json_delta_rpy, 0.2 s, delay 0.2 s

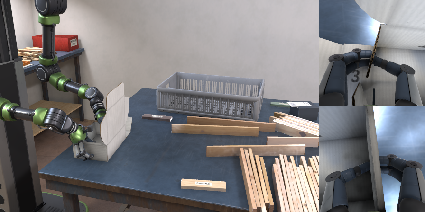R 489 -120 11, 54 4 -84, 12 -99 3, 8, tips 0 -10 126, 12 15 128, -12 16 127. L 489 119 21, 69 8 -72, 13 -99 2, 0, tips 0 6 127, 12 -7 129, -12 -10 131. Base. Camera 1251 -1220 717, -36 87 -34, 93 38 -1

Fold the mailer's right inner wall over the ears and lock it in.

{"right": {"position": {"x": -0.4, "y": 0.4, "z": 0.1}, "rotation": {"roll": 0.1, "pitch": -0.3, "yaw": -0.2}, "grip": 0.00, "thumb": {"thumb_x": 0.0, "thumb_y": 0.0, "thumb_z": 1.5}, "index": {"index_x": 0.0, "index_y": -0.3, "index_z": 1.0}}, "left": {"thumb": {"thumb_x": 0.0, "thumb_y": 0.8, "thumb_z": 1.3}, "middle": {"middle_x": 0.0, "middle_y": 1.0, "middle_z": -1.2}}}
